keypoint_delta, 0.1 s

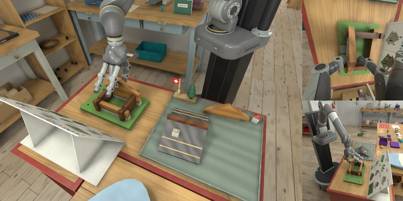R -167 497 618, -5 98 -17, -46 -17 -87, 30, tips 0 -28 176, 30 122 160, 0 25 178, -30 123 158. Camera 633, -4 71 70, 100 5 0

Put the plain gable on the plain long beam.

R500496500503500504499498496t500500500i500502498m500500500r500501500
